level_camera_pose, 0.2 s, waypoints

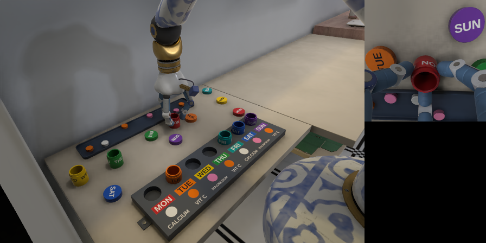R -44 361 567, 0 100 0, -97 0 -23, 32, tips 0 -24 147, 21 12 147, -20 11 147. Base. Camera 395, -3 56 83, 100 5 0
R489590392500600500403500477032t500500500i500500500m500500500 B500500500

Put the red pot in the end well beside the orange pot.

R488580383500600500403500478015t500509496i488493494m513493493 B500499500
